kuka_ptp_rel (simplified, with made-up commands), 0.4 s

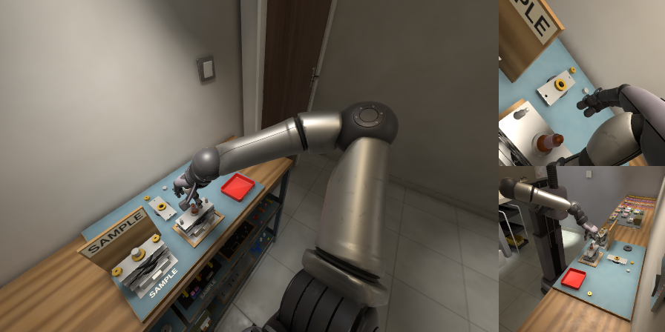R joints 155 52 25 124 86 38 -129, 473 -158 152, 1 1 -100, 97 25 1, 68, tips 12 -1 105, 20 79 105, 6 80 105, -8 34 55. Torso joints 763. Base. Camera 111 -61 583, 54 -51 -67, -69 -73 0

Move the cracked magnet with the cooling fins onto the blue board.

PTP_REL {A1 0.35, A2 0.63, A3 -0.56, A4 0.50, A5 -0.79, A6 -0.31, A7 -0.42}
GRIP(67.8)
